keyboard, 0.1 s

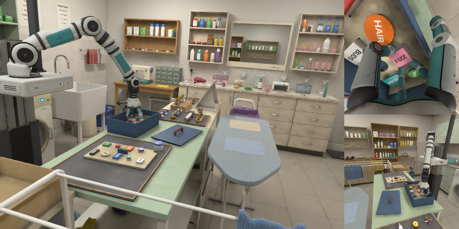R -233 476 1508, 0 100 0, 37 1 93, 43, tips 0 -31 147, 90 -29 145, 17 23 146, -17 23 146, -89 -29 146. Base. Camera 519, 2 27 96, 100 -7 0

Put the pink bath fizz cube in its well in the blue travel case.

> x1 thumb 0 -4 1 middle 0 3 0 ring -1 2 0
